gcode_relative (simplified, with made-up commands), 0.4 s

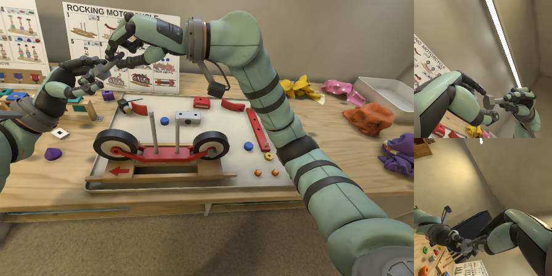R 548 -32 317, 36 70 -62, -3 67 74, 0, tips 13 32 105, 13 49 105, 6 38 53. L 567 3 287, -32 -90 29, -93 23 -29, 24, tips 13 -14 104, 13 -64 105, 5 -36 62. Base. Head -25 31. Camera 237 -38 454, 58 -36 -73, -39 -91 13

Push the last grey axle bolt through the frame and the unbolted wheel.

T2 G91 G1 X-0.7 Y-0.9 Z0.8 A0.0 B0.0 C0.0 S20.6
T2 M100 (thumb) -0.1 -4.2 0.0
T2 M100 (index) 0.0 3.2 -0.1
